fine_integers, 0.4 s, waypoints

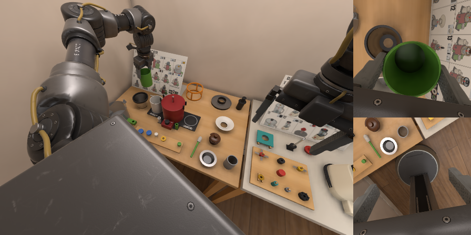R 379 -19 432, 0 0 -100, 0 -100 0, 110. L 483 675 228, -2 25 -97, 99 14 2, 79. Base. Head 43 52. Camera 105 52 673, 45 42 -78, 68 -73 0
37941,-1894,43164,31402,-1,-17,11000,48254,67496,22817,-19357,-22305,-2584,7924,0,0,0,7515,9009

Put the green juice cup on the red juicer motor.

37964,-1907,43174,31413,0,-3,11000,50757,52661,27066,-19498,-22451,-2174,7516,-3,1,1,7515,9010
